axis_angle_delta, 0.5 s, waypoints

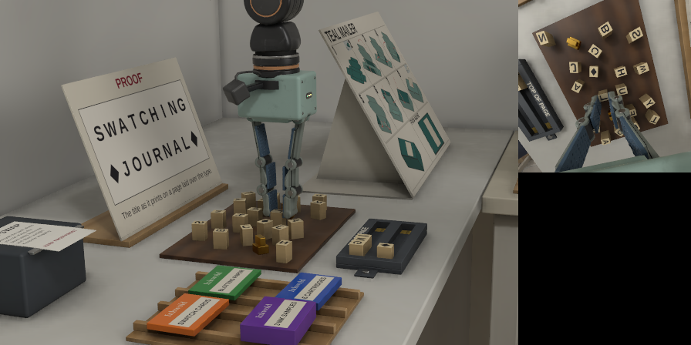R 523 118 43, -1 0 -100, 100 5 -1, 17. Camera -37 1144 377, 49 -84 -24, -87 -49 -3

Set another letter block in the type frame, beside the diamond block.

position: -0.1 0.1 3.0; rotation: 0.41 -0.89 -0.21 0.1; gripper: 1.1
